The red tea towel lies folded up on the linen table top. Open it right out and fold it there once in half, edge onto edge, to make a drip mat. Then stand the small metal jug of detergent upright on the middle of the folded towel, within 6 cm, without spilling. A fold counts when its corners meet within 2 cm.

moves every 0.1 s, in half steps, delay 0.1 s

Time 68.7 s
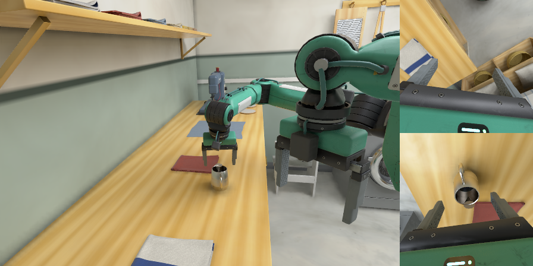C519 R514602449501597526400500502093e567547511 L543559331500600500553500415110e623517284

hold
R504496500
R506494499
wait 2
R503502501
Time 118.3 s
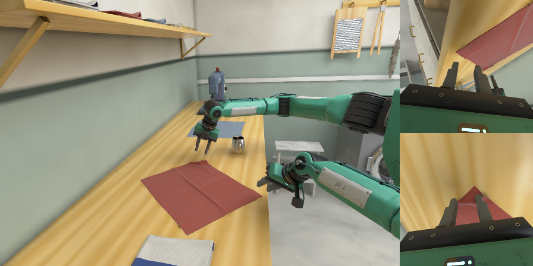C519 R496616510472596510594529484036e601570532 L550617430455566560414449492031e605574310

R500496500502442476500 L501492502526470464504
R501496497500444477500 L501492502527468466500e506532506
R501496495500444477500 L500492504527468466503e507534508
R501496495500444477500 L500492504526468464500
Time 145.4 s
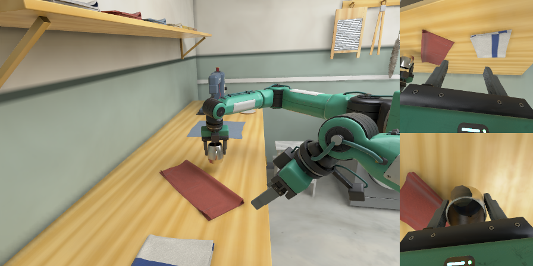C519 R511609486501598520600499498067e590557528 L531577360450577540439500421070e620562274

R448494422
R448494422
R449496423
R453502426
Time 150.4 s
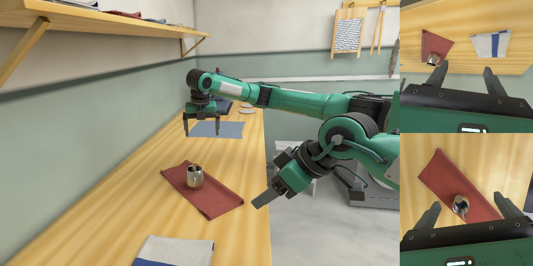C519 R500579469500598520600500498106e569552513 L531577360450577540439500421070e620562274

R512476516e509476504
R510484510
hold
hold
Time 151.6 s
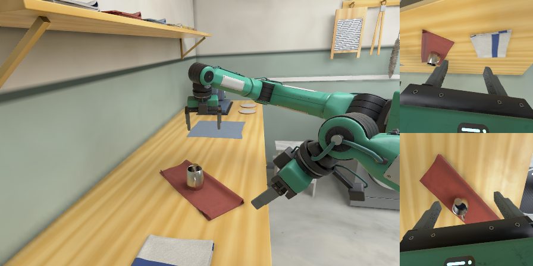C519 R501574472500598520600500498106e571549515 L531577360450577540438500421070e620562274

hold
hold
hold
hold
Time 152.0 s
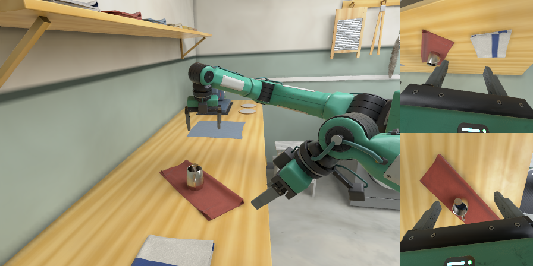C519 R501574472500598520600500498106e571549515 L531577360450577540438500421070e620562274

done
